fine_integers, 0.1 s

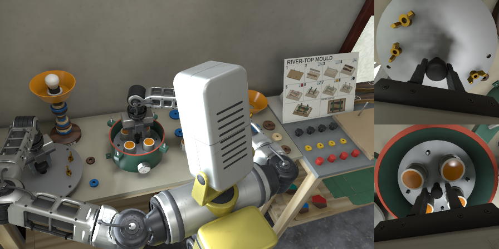R 492 49 867, 0 0 -100, -14 -99 0, 38. L 494 399 844, 0 0 -100, 29 -96 0, 41. Base. Camera -272 316 1769, 60 -38 -71, -44 -89 11
49219,4892,86661,31321,-2242,17,3833,49434,39891,84389,-31074,-4540,17,4117,0,0,0

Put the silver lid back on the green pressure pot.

49217,4792,88661,31328,-2245,30,3833,49432,39790,86589,-31065,-4547,3,3099,0,2,4
